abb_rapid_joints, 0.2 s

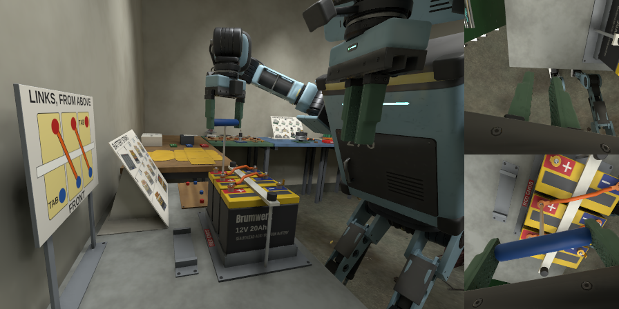R joints 146 37 -106 99 112 -89 126, 503 -183 321, 0 0 -100, -92 -39 0, 99. L joints 135 40 -88 105 107 -99 47, 470 176 333, -1 0 -100, -34 -94 1, 20. Torso joints 395. Base. Camera 751 364 352, -44 -88 -19, -90 44 5
T_ROB_R: MoveAbsJ [145.6,37.4,-105.7,99.2,112.1,-88.6,125.8], vmax, fine, tool0;
T_ROB_R: g_MoveTo 99.1;
T_ROB_L: MoveAbsJ [135.5,40.1,-88.3,105.3,107.2,-98.9,46.8], vmax, fine, tool0;
T_ROB_L: g_MoveTo 19.8;
Set_torso [395.3];
Set_base [0.0,0.0,0.0];

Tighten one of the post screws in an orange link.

T_ROB_R: MoveAbsJ [147.5,36.8,-107.7,98.9,113.4,-88.0,134.3], vmax, fine, tool0;
T_ROB_R: g_MoveTo 89.1;
T_ROB_L: MoveAbsJ [135.7,40.0,-88.2,105.3,107.3,-99.0,46.8], vmax, fine, tool0;
Set_torso [394.4];
Set_base [0.1,0.0,0.0];
